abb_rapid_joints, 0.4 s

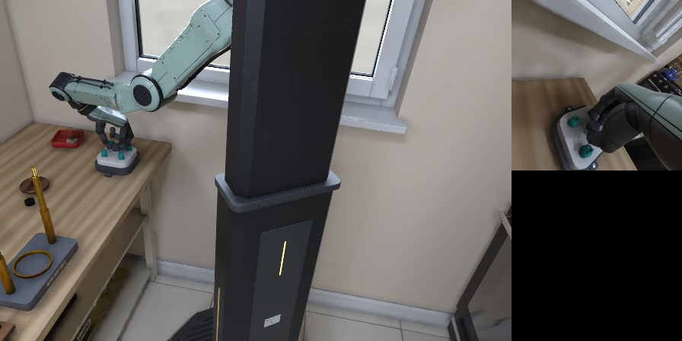R joints -39 35 48 -28 -108 127, 561 255 85, -1 0 -100, -2 -100 0, 21, tips 20 36 148, 31 77 150, 7 76 150, -13 52 67. Torso joints 786. Base. Camera -738 393 841, 73 -39 -56, -43 -90 8
MoveAbsJ [-39.0,35.3,48.2,-28.5,-107.6,127.4], vmax, fine, tool0;
g_MoveTo 21.3;
Set_thumb [19.9,35.9,148.1];
Set_index [30.8,76.7,150.1];
Set_middle [7.5,76.0,149.8];
Set_ring [-13.5,52.2,67.4];
Set_torso [786.0];
Set_base [0.0,0.0,0.0];

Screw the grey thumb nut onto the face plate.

MoveAbsJ [-41.1,21.6,71.4,-37.0,-97.4,95.3], vmax, fine, tool0;
g_MoveTo 23.1;
Set_thumb [19.9,36.2,147.9];
Set_index [30.8,77.1,150.0];
Set_middle [7.5,77.7,149.8];
Set_ring [-13.5,52.3,67.4];
